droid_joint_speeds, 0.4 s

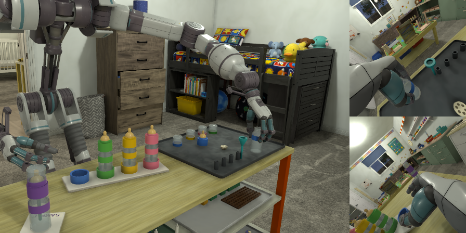R joints 28 75 -68 121 110 50 30, 505 -297 97, 64 73 -25, 75 -66 -1, 72, tips 22 12 153, 29 105 154, 6 104 154. L joints 93 58 -98 73 85 -30 4, 828 472 79, 0 0 -100, -97 24 0, 40, tips 22 -25 153, 30 -85 155, 5 -87 155. Torso joints 501. Base. Camera 1442 -705 509, -66 70 -27, 72 69 4

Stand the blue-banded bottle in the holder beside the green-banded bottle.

[0.00, 0.00, 0.00, 0.00, 0.00, 0.00, 0.00, 0.39, 0.000, 0.000, 0.000, 0.000, 0.000, 0.000, 0.000, 0.000, 0.000, 0.20, 0.19, -0.06, 0.49, -0.30, -0.16, 0.38, 0.79, 0.000, 0.000, 0.000, -0.002, -0.003, 0.002, 0.000, 0.000, 0.000, -0.001, 0.000, 0.000, 0.000]
